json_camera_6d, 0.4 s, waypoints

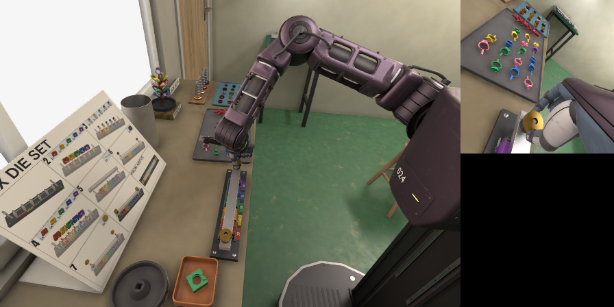R 21 28 760, -3 77 64, 36 -58 73, 11, tips 7 23 104, 15 55 105, 6 38 53, -8 36 47, -18 36 43. Camera 568, 3 -78 -63
{"arm": {"position": [0.021, 0.028, 0.760], "rotation": [-0.932, -0.251, 0.262, 0.362, -0.585, 0.726], "gripper": 0.011, "thumb": [0.007, 0.023, 0.104], "index": [0.015, 0.055, 0.105], "middle": [0.006, 0.038, 0.053], "ring": [-0.008, 0.036, 0.047], "little": [-0.018, 0.036, 0.043]}}

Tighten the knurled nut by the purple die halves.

{"arm": {"position": [0.020, 0.028, 0.760], "rotation": [-0.930, -0.253, 0.268, 0.367, -0.581, 0.726], "gripper": 0.016, "thumb": [0.006, 0.018, 0.104], "index": [0.015, 0.058, 0.106], "middle": [0.006, 0.038, 0.053], "ring": [-0.008, 0.036, 0.047], "little": [-0.018, 0.035, 0.043]}}
